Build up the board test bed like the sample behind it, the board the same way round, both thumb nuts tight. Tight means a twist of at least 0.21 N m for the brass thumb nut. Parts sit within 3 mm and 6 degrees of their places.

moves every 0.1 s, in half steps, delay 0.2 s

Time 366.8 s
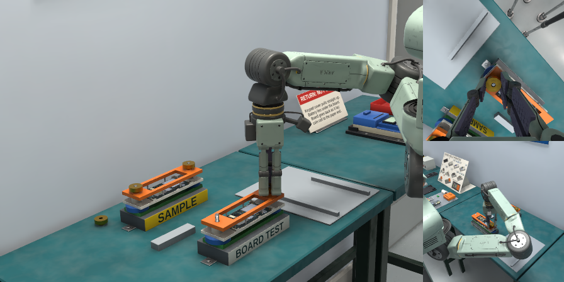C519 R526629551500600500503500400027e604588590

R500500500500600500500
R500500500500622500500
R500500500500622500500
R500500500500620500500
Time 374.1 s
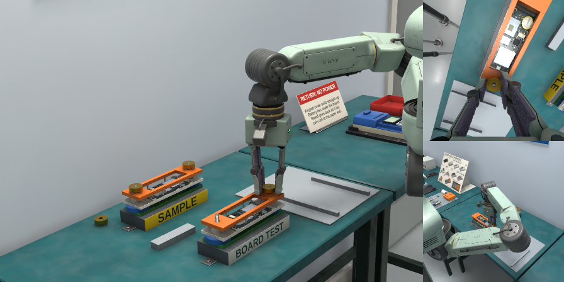C519 R526629551500600500414500552027e609571585

R500500502500616500500e500506502
R500500502500614500500e502494498
R500500502500618500500e500500500
R500500502502618500500e502494498
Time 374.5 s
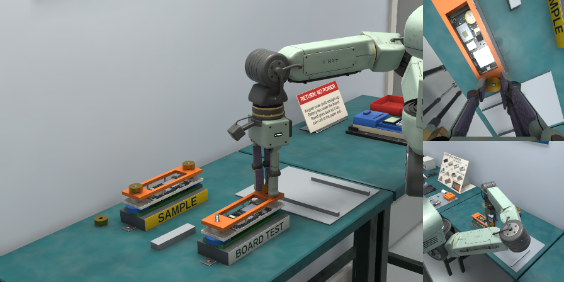C519 R526629551500600500481500598027e609571585

R502500502502616500500e500506502
R502500502500616500500e500502500
R502500502500616500500e500498498
R502500500500618500500e500504502
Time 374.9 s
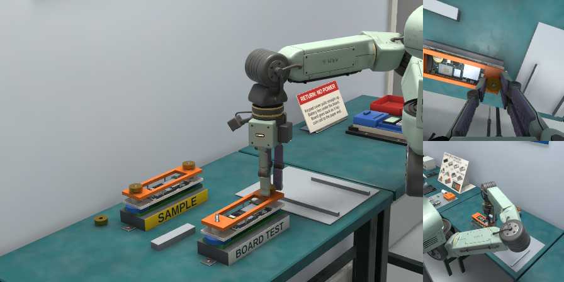C519 R526629551500600500569500572027e609572585

R502500500500618500500e500496498
R502500500500614500500e500500500
R502498500500608498500e500494498
R502498498500570500500
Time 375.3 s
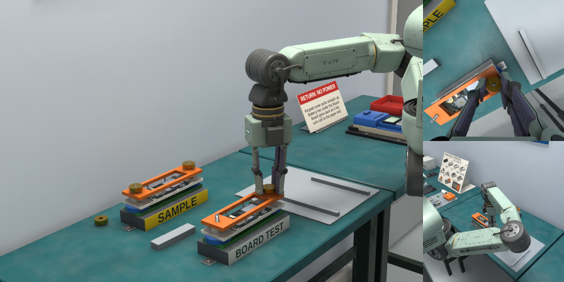C519 R526629551500600500600500506028e610572585

hold
hold
R500498498498502500500
hold
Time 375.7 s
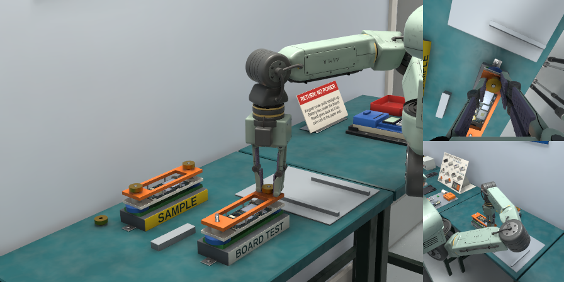C519 R526629551500600501594500466027e610570585

R500498498498502500514
hold
hold
R498500498
hold
